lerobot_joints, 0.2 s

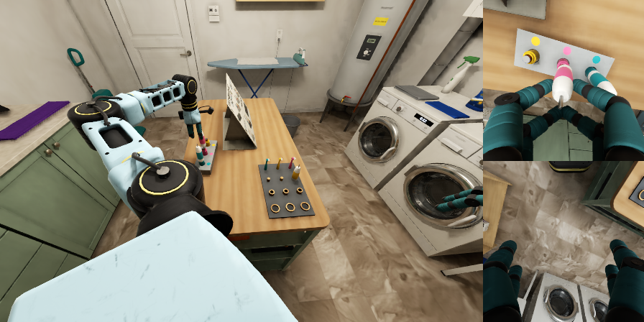R joints 108 12 -96 57 -74 97 135, 565 -70 287, 0 0 -100, 0 100 0, 112, tips 19 -66 131, 19 66 131, -19 66 131, -19 -66 131. L joints 84 113 -88 81 93 -86 39, 229 689 152, 0 0 -100, -31 -95 0, 18, tips 19 16 130, 19 -18 131, -19 -6 126, -19 4 126. Torso joints 753. Base. Head 59 45. Camera 95 73 595, 36 60 -71, 86 -52 0
{"right_j1.pos": 107.7, "right_j2.pos": 12.1, "right_j3.pos": -96.3, "right_j4.pos": 57.1, "right_j5.pos": -74.1, "right_j6.pos": 97.3, "right_j7.pos": 135.1, "right_grip.pos": 100, "right_thumb_x.pos": 18.6, "right_thumb_y.pos": -65.8, "right_thumb_z.pos": 131.2, "right_index_x.pos": 18.6, "right_index_y.pos": 65.7, "right_index_z.pos": 131.2, "right_middle_x.pos": -18.6, "right_middle_y.pos": 65.7, "right_middle_z.pos": 131.2, "right_ring_x.pos": -18.6, "right_ring_y.pos": -65.7, "right_ring_z.pos": 131.2, "left_j1.pos": 83.8, "left_j2.pos": 113.5, "left_j3.pos": -88.3, "left_j4.pos": 80.7, "left_j5.pos": 93.1, "left_j6.pos": -86.5, "left_j7.pos": 39.1, "left_grip.pos": 16, "left_thumb_x.pos": 19.1, "left_thumb_y.pos": 16.4, "left_thumb_z.pos": 130.1, "left_index_x.pos": 18.6, "left_index_y.pos": -18.0, "left_index_z.pos": 130.8, "left_middle_x.pos": -18.6, "left_middle_y.pos": -6.0, "left_middle_z.pos": 126.1, "left_ring_x.pos": -18.6, "left_ring_y.pos": 4.2, "left_ring_z.pos": 125.8, "t1.pos": 753.5, "forward.pos": 0.0, "left.pos": 0.0, "turn_left.pos": 0.0, "pan.pos": 58.8, "tilt.pos": 45.4}

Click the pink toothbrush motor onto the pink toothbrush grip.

{"right_j1.pos": 107.7, "right_j2.pos": 12.2, "right_j3.pos": -96.3, "right_j4.pos": 57.2, "right_j5.pos": -74.1, "right_j6.pos": 97.3, "right_j7.pos": 135.1, "right_grip.pos": 100, "right_thumb_x.pos": 18.6, "right_thumb_y.pos": -65.8, "right_thumb_z.pos": 131.2, "right_index_x.pos": 18.6, "right_index_y.pos": 65.7, "right_index_z.pos": 131.2, "right_middle_x.pos": -18.6, "right_middle_y.pos": 65.7, "right_middle_z.pos": 131.2, "right_ring_x.pos": -18.6, "right_ring_y.pos": -65.7, "right_ring_z.pos": 131.2, "left_j1.pos": 83.6, "left_j2.pos": 113.5, "left_j3.pos": -89.0, "left_j4.pos": 80.7, "left_j5.pos": 92.9, "left_j6.pos": -85.4, "left_j7.pos": 38.8, "left_grip.pos": 3, "left_thumb_x.pos": 19.0, "left_thumb_y.pos": -4.2, "left_thumb_z.pos": 120.3, "left_index_x.pos": 18.6, "left_index_y.pos": 15.4, "left_index_z.pos": 111.8, "left_middle_x.pos": -18.6, "left_middle_y.pos": 12.8, "left_middle_z.pos": 114.1, "left_ring_x.pos": -18.6, "left_ring_y.pos": -14.6, "left_ring_z.pos": 113.8, "t1.pos": 753.5, "forward.pos": 0.0, "left.pos": 0.1, "turn_left.pos": 0.0, "pan.pos": 58.8, "tilt.pos": 45.4}
